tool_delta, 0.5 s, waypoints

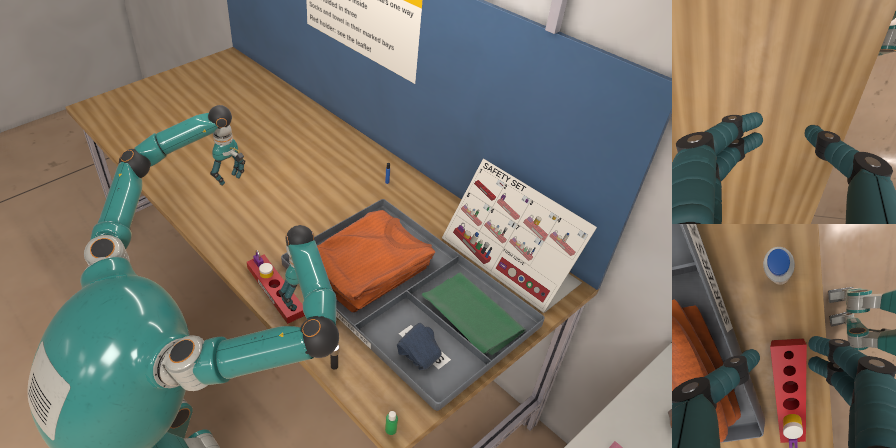R -106 1366 1174, -2 100 0, -85 -1 -52, 49, tips 0 -33 145, 12 32 147, -12 33 146. L -366 1308 1655, -1 100 0, -69 0 -72, 42, tips 0 30 146, 12 -29 147, -12 -29 147. Base. Camera 1488, -1 68 74, 100 1 0

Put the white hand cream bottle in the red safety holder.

R585495504500500500499t500501500i500500500m500500500 L500500500500500500499t500499500i500500500m500500500 B500500500
